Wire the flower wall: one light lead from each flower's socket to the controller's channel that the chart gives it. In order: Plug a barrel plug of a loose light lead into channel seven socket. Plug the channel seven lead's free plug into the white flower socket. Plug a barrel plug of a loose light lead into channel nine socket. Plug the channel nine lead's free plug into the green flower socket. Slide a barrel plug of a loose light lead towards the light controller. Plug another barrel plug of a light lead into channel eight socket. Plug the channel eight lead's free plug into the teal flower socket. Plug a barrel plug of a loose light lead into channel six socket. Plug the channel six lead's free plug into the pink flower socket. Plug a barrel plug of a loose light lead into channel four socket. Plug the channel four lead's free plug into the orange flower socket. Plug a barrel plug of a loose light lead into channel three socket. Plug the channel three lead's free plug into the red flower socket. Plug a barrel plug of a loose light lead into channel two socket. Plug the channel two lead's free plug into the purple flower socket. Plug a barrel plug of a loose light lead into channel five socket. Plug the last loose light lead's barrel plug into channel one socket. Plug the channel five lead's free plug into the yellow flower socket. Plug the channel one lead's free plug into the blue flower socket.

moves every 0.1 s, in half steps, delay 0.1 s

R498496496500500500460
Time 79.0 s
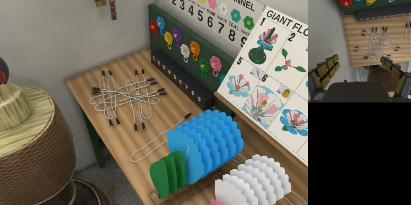C545 R447640537500600501548500412132e394526457

R511502488500502500460
R529512475500504498460
R556528454500508498500
R579540437500512498500
R595546426502514498460
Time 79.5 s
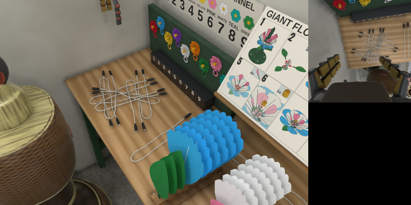C545 R457645530501600500543500410120e399527456

R599546422502514496460
R597546422500514496460
R595546424500514494460
R597546426500514494460
R595546426500514494460
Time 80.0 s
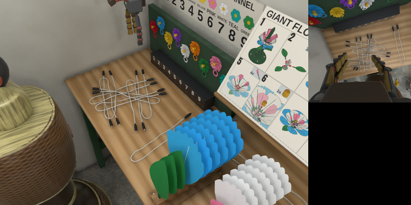C545 R483658511503600501532501405074e412532454

R587542432500514496460
R575534443500510496460
R552522458500508496468
R533514471
R517504485
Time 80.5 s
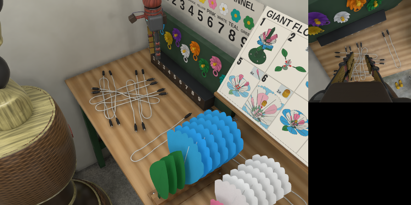C545 R500667499504600502523501403029e422537452

hold
hold
hold
hold
R500496496500502500500
R498494494
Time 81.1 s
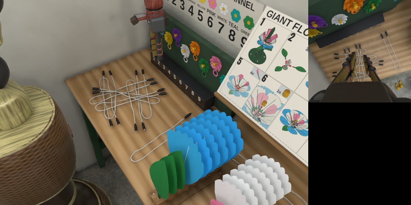C545 R500667498505600501524500403024e423537452

hold
hold
hold
hold
R500500498
R498508498e508516504
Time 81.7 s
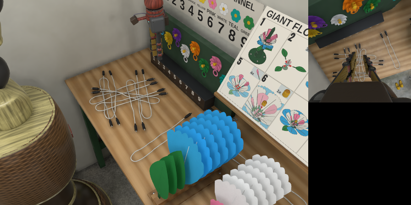C545 R500667498505600501523500403024e423537452

R498520498e508530504
R498534496e508542504
R500544496e510548506
R500548496e512550507
R498542498e508548506
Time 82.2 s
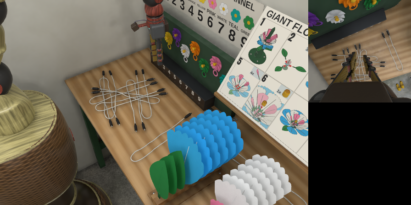C545 R500677498505600501523500403024e423546453

R498536498e506546504
R498536498e506546504
R498538496e508546504
R500536498e508546504
R500534498e506546504
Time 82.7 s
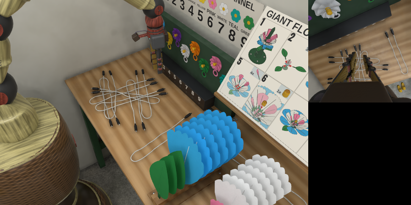C545 R500687498505600501523500403024e423556453

R500538498e508548504
R498538496e508546504
R498536498e508544504
R498534498e506542504
R500536498e508544504
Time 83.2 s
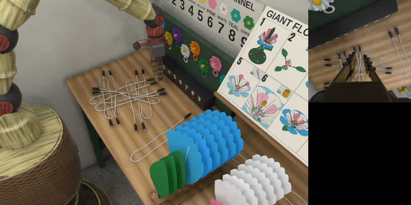C545 R500697498505600501523500403024e423566453

R500534496e506544504
R500536498e506544504
R498534498e506544504
R498534498e506544504
R500534498e506544502
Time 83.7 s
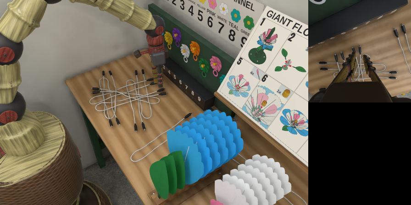C545 R500706498505600501523500403024e423576453

R500530498e504542502
R498520496e502536502
R498506498
hold
R500496498
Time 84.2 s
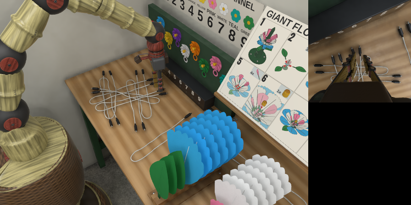C545 R500711498505600501523500403024e423582452

hold
hold
hold
R506528494500496500500
R512556491500492500500
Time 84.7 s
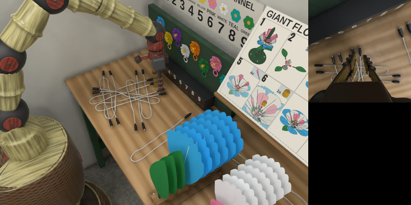C545 R501712498505600501524500403024e424582453

R510560490
R506534496
R498514498
R496508496
R496508496
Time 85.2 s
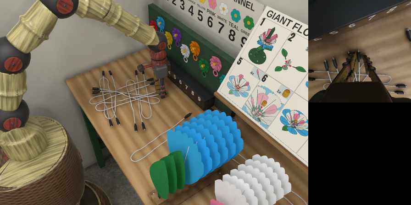C545 R503721497505600502526500403024e428587454

hold
R496508496500500500476
R496508496
hold
hold
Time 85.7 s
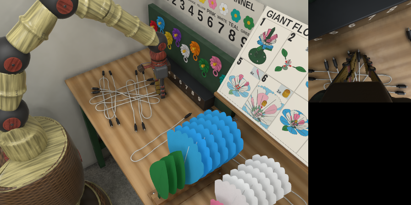C545 R503722497505600502526501403024e428587454

hold
hold
hold
hold
hold
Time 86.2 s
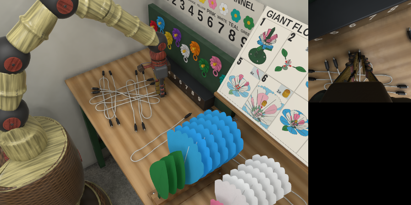C545 R503722498505600502526501403010e428587454

hold
hold
hold
hold
hold
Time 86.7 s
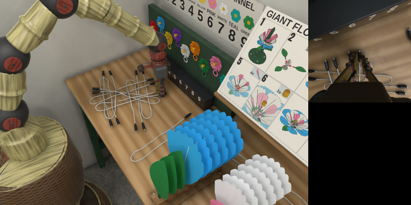C545 R503722497505600502526501403010e428587454

R498480492498498500500
R503456486498494498500
R528440465500472496500
R552452442502452496500
R570486451502454496500
R567520477502470496500
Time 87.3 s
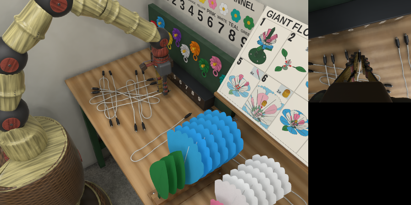C545 R510713490507600504547500412010e429584448

R546532500500486498500
R526522507500494498500
R508506506
hold
hold
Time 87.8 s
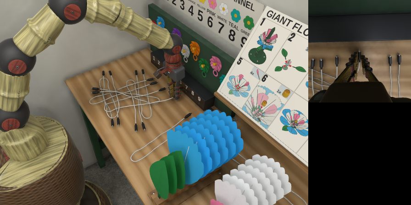C545 R518718490507600505555500417010e434589450

hold
hold
hold
hold
hold
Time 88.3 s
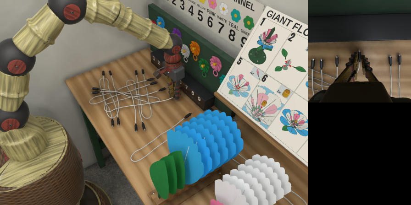C545 R518718490507600505555500416010e434589450

hold
hold
hold
hold
hold
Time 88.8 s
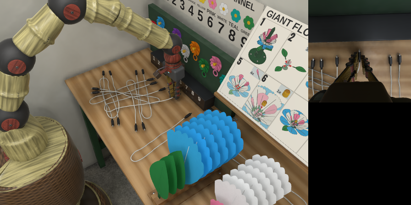C545 R518718490507600505555500416010e434589450

hold
hold
hold
hold
R514494503
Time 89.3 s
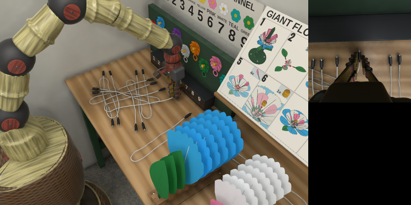C545 R518718490507600505555500416010e434589450

R528492507500498500500
R530494509
R520496509
R512496507
R512494507
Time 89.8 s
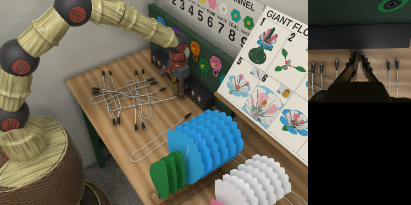C545 R524718492507600505556500417010e438592451

R512498507500500498500
R514498507
R516496509
R518496509
R516496507
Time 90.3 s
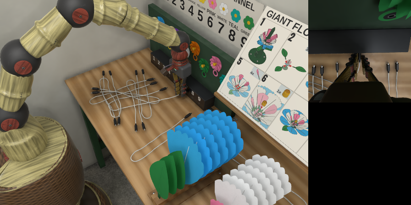C545 R526718493507600504556500417010e440594453

hold
R502494498
R496494494
R494494494
hold
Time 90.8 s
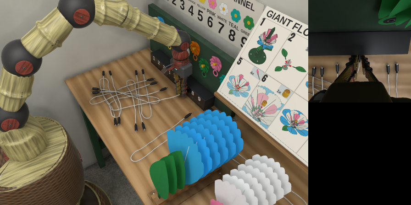C545 R526718494508600505556500417010e439593452

hold
R498494496
hold
hold
hold
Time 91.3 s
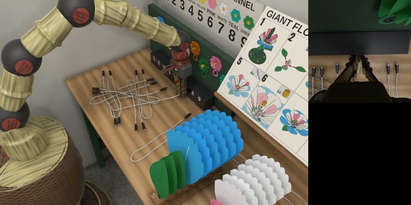C545 R526718494508600505556500417010e439593452

R496494496500500500514
hold
hold
hold
hold
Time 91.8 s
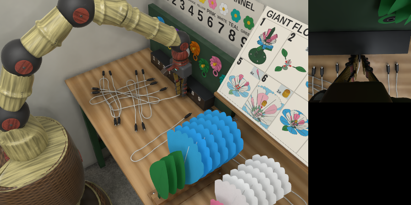C545 R526717493508600505556500417017e439593452

hold
hold
R500498500
R496488496
R488468491
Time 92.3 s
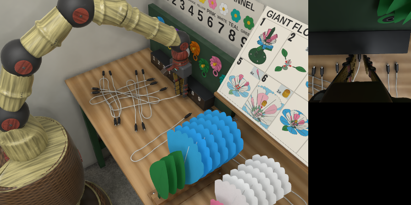C545 R526717493508600505556500417024e439593452

R470446491500502500500
R440438497500504502500
R415450516498506504500
R408476548498508504500
R417506567498510504500
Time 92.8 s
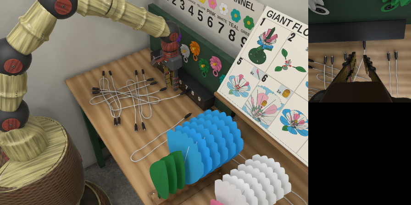C545 R511706496507600504553500415024e426583451

R435532561498508506500
R458540540498506504500
R479534517
R492522502
R498508496
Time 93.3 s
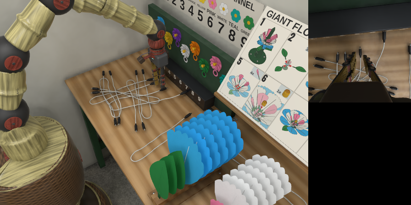C545 R501714506505600502549499413024e425585456

hold
hold
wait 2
R504512496
R506526494
R506532494
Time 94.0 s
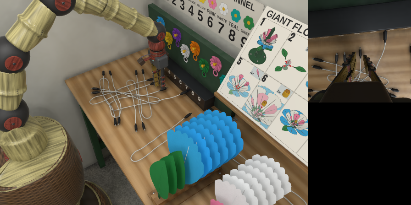C545 R502718505505600502549500413024e427587457

R502522496
R498514496
R498508498
R500504498
hold
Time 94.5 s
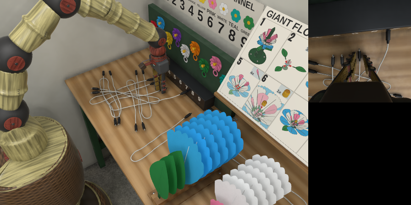C545 R502721505505600503549500413024e429588458

hold
hold
R500504498500500500476
hold
hold
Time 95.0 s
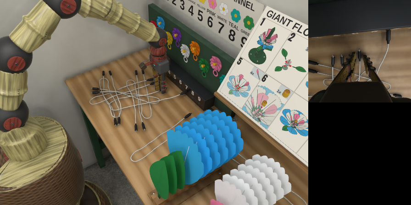C545 R502722505504600503549500413024e429589458

hold
hold
hold
hold
hold
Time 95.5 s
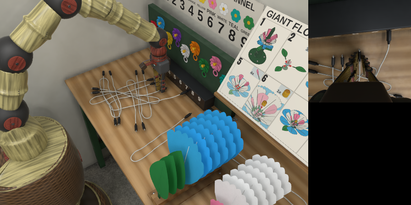C545 R503722506504600503549500413011e429589458

hold
hold
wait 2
R498478496500498498500
R500450498502498496500
R504408504509496484500
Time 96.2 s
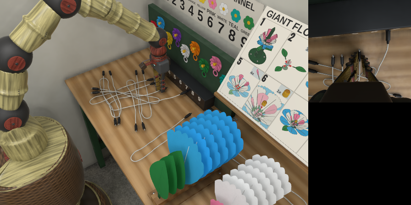C545 R503718505506600503549500413010e427587457

R508388510515494475500
R525388523519490467500
R545408534521490467500
R562448541515492477500
R566478539509496486500
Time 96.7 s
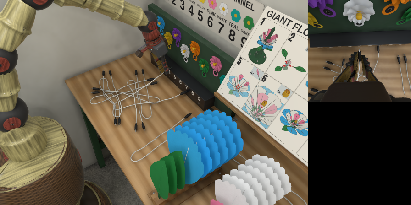C545 R511695512528594519555500417010e415577450

R551496528
R529496517
R510494504
hold
hold
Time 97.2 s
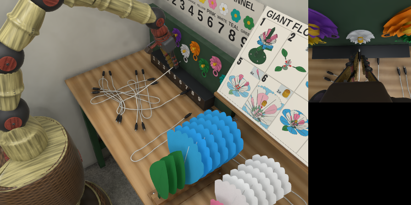C545 R518695517530593520556500417010e419580452

hold
hold
hold
hold
hold
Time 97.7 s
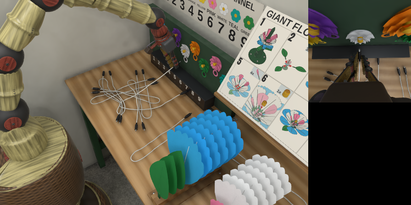C545 R518695517530593520556500417010e420580452

hold
hold
hold
hold
hold
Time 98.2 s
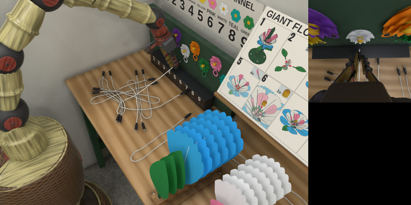C545 R518695517530593520556500417010e420580452

R514494503500500500506
R526492507
R528494509
R520496507
R514494507
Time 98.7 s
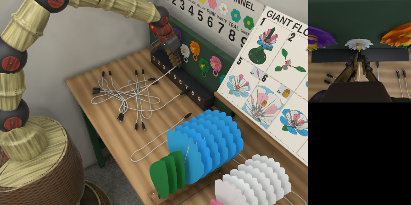C545 R523695519529594520556500417010e423582454

R512492505502500496500
R506492502509500488500
R502492500515500479500
R498486498517500475500
R498484498517500475500
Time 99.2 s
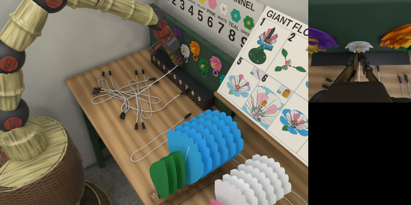C545 R524694520539588526556500417011e420580452

R498486498515500479500
R498492498511500482500
R500494498
hold
hold
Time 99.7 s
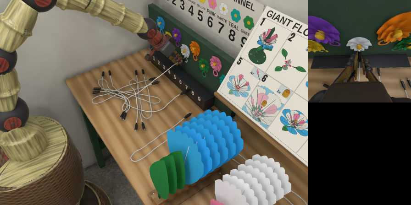C545 R524693519549581533556500417011e416579450

hold
hold
R500492498502500498490
hold
R502494500
hold
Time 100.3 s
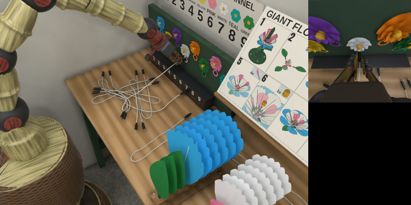C545 R524693519550580533556500417011e416579449

hold
hold
hold
hold
R502500500506498492500
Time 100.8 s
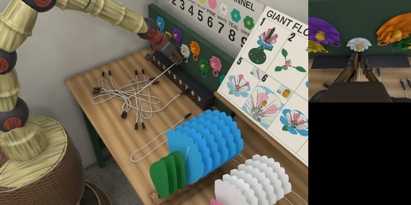C545 R524693519550580533555500417010e416579449

R502504500511498484500
R506504502509500486500
R510500504
R514498507
R516498509
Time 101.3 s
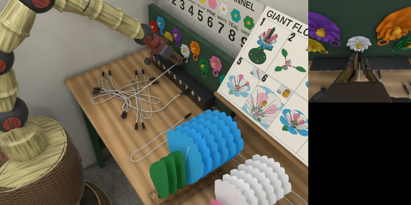C545 R525694520555575537556500417010e416579449

R516498509
hold
R502498500
R494498496
hold
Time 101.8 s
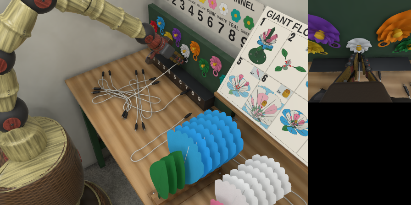C545 R525694520555575537556500417010e416579449

hold
hold
R494498496500500500513
hold
hold
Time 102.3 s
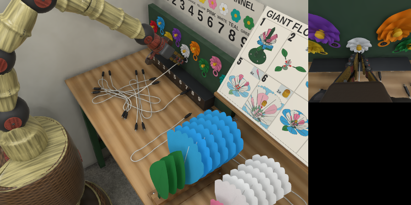C545 R525694520556574537555500417011e415579449

hold
hold
hold
R498494496
R483480485
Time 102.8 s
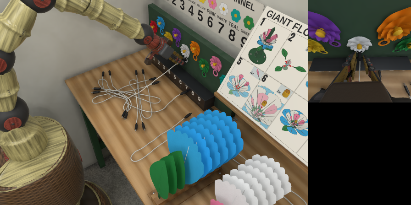C545 R525694520555575537556500417023e415579449

R463466472
R428464453
R405472436500500502500
R397488420498498506500
R414502406493498512500
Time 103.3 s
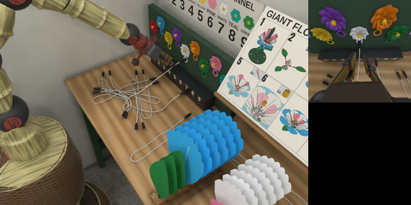C545 R507688508555575537556500417023e398572438

R453520390485496523500
R495530380479494533500
R531538377474492539500
R547540378470492541500
R553540380468492539500
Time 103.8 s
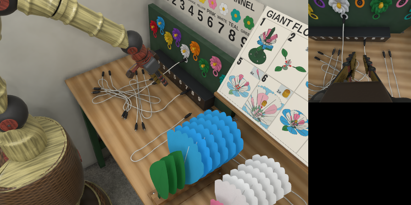C545 R506695480531592525561501421023e403572433

R557540384468494539500
R566546399470494535500
R575552423473496531500
R570556465483498519500
R556554502
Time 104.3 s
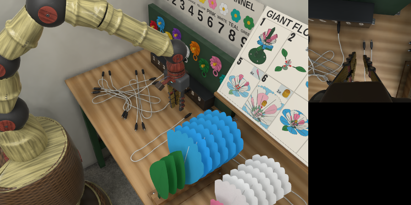C545 R523708459503600505565502424023e432585435

R529542513
R510528508
R500512502
hold
R500498500
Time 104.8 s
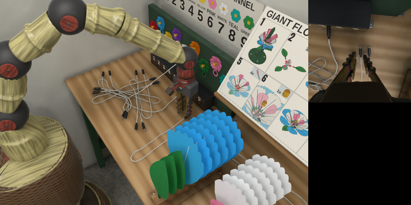C545 R527715461504600504564501424023e437590437

hold
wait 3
R498496502
hold
hold
hold
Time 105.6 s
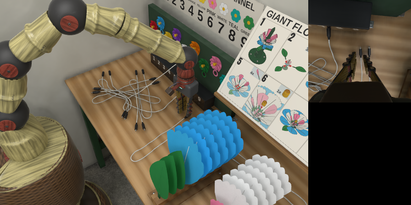C545 R527715461504600504564501424023e437590437

R502512498
R506524496498498500500
R504530496
R502524498
R498516498
